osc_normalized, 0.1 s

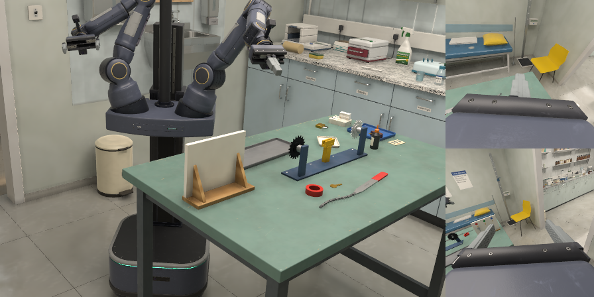R 252 -284 361, 96 27 -7, 26 -96 -12, 110. L 612 432 396, 89 30 -35, 33 -95 1, 0. Base. Camera 2119 277 712, -93 0 -36, -2 100 6

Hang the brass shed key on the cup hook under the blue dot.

[-0.007, 0.000, 0.002, 0.000, 0.000, 0.000, -1.00, -0.008, 0.000, 0.004, 0.000, 0.000, 0.000, 1.00, -0.092, 0.097, -0.095]
